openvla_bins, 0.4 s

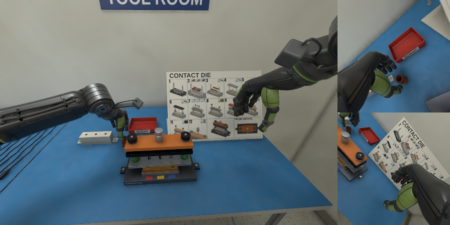R 208 15 363, 1 87 50, -35 -47 81, 60, tips 15 9 124, 21 84 125, 4 84 125, -12 85 121, -27 87 109. L -181 80 567, 0 87 50, 6 50 -86, 44, tips 15 -17 125, 21 -76 126, 4 -76 125, -13 -77 122, -28 -79 109. Base. Camera 424, 0 -86 -51

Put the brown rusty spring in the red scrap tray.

128 128 128 128 128 128 159 128 128 128 128 128 128 128 128 128 128 128 128 128 128 128 127 149 141 128 128 128 116 128 128 128 128 128 128 128 128 128 128 128 128 128 128 128 128 128 128
